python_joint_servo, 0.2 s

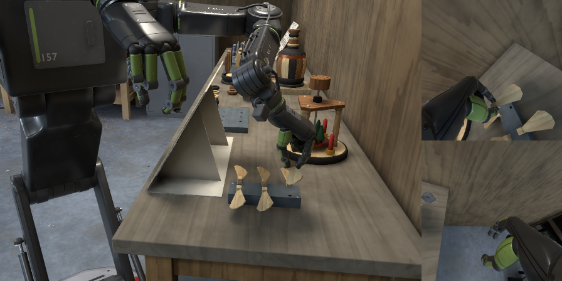R joints 101 21 -84 97 -112 81 -115, 523 5 320, 0 1 -100, 97 23 0, 45, tips 15 17 124, 24 77 126, 6 77 125, -10 40 66, -22 40 59. L joints 87 55 -106 104 49 -91 101, 486 359 113, -14 12 -98, -65 -76 0, 1, tips 15 -34 125, 16 -57 126, 6 -44 67, -9 -41 60, -21 -41 54. Torso joints 453. Base. Camera 1004 -238 464, -76 54 -36, 57 82 1
right.servo_j([1.760, 0.364, -1.472, 1.692, -1.959, 1.418, -2.014])
right.gripper.move(0.045)
right.move_thumb(0.015, 0.017, 0.124)
right.move_index(0.024, 0.077, 0.126)
right.move_middle(0.006, 0.077, 0.125)
right.move_ring(-0.010, 0.040, 0.066)
right.move_little(-0.022, 0.040, 0.059)
left.servo_j([1.520, 0.958, -1.841, 1.820, 0.855, -1.583, 1.771])
left.gripper.move(0.001)
left.move_thumb(0.015, -0.034, 0.125)
left.move_index(0.016, -0.057, 0.126)
left.move_middle(0.006, -0.044, 0.067)
left.move_ring(-0.009, -0.041, 0.060)
left.move_little(-0.021, -0.041, 0.054)
torso.move(0.453)
base.move(0.000, 0.000, 0.000)

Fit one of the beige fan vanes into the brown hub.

right.move_middle(0.006, 0.076, 0.125)
right.move_ring(-0.010, 0.041, 0.066)
right.move_little(-0.021, 0.040, 0.059)
left.servo_j([1.589, 1.028, -1.791, 1.863, 0.922, -1.667, 1.722])
left.gripper.move(0.000)
left.move_thumb(0.015, -0.041, 0.123)
left.move_index(0.017, -0.050, 0.123)
left.move_middle(0.006, -0.044, 0.066)
left.move_ring(-0.010, -0.041, 0.060)
base.move(0.000, 0.000, -0.001)
